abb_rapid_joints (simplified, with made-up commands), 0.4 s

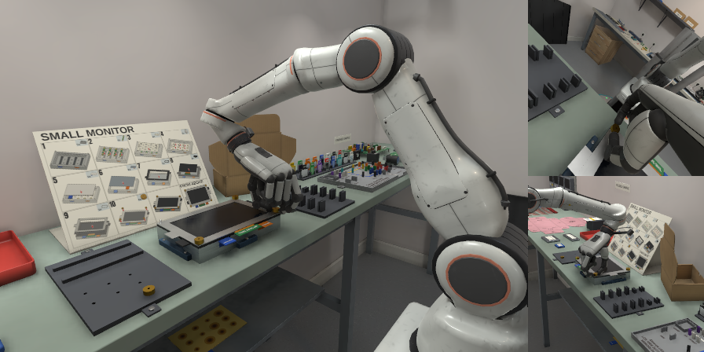R joints -1 26 84 -63 140 113, 515 -46 40, -5 -1 -100, -97 -25 5, 8, tips 25 46 155, 26 87 157, 9 64 89, -14 61 79, -31 59 72. Torso joints 355. Base. Camera 11 531 339, 66 -71 -25, -73 -68 -2
MoveAbsJ [-1.1,26.0,83.7,-63.1,140.2,112.7], v10, fine, tool0;
g_MoveTo 8.3;
Set_thumb [25.2,45.6,154.7];
Set_index [25.8,86.7,157.4];
Set_middle [9.4,63.8,89.3];
Set_ring [-14.0,61.2,79.4];
Set_little [-31.2,59.4,72.2];
Set_torso [354.8];
Set_base [0.0,0.0,0.0];

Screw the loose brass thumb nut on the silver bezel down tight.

MoveAbsJ [-2.5,24.9,85.5,-64.4,137.4,109.9], v20, fine, tool0;
g_MoveTo 14.1;
Set_thumb [24.1,40.0,154.6];
Set_index [24.7,90.6,156.9];
Set_middle [8.9,61.4,103.1];
Set_ring [-13.8,56.8,87.3];
Set_little [-30.4,56.2,80.3];
